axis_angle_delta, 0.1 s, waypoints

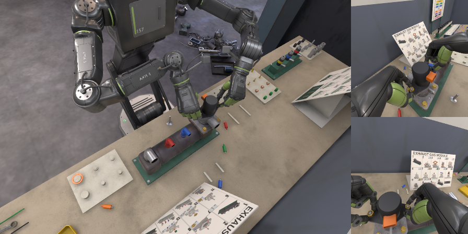R 522 -43 213, 22 38 -90, 87 -50 0, 3, tips 15 34 124, 16 59 125, 7 44 73, -10 40 65, -21 40 58. L 523 58 212, -22 -38 -90, -87 49 0, 2, tips 14 -34 124, 16 -60 124, 6 -43 69, -10 -40 61, -21 -40 56. Base. Camera 769 -378 821, -40 35 -85, 58 81 6

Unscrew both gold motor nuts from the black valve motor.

right position: 0.0 0.0 -0.1; rotation: 0.01 0.02 1.00 27.2; gripper: 0.0; thumb: 0.0 0.5 -0.2; index: 0.1 -0.7 -0.2; middle: 0.0 0.0 -0.4; ring: 0.0 0.0 -0.4; little: 0.1 0.1 -0.4
left position: -0.3 0.0 0.0; rotation: 0.01 0.01 1.00 26.8; gripper: 0.0; thumb: 0.1 -0.6 -0.2; index: 0.0 0.3 -0.1; middle: 0.0 0.0 -0.4; ring: 0.0 -0.1 -0.3; little: 0.0 -0.2 -0.3
base: 0.1 0.0 0.0
